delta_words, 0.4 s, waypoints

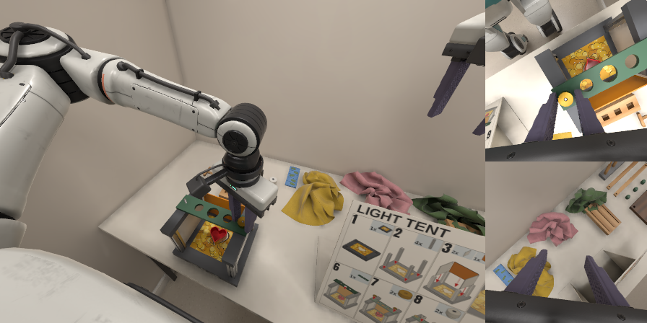R 447 152 311, 33 94 9, 27 0 -96, 69. L 0 377 206, 0 100 0, -73 0 68, 32. Base. Head 22 41. Camera 566, 0 66 75, 100 0 0

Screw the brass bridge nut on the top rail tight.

R right 0 L ccw 42 close 32 B500500500
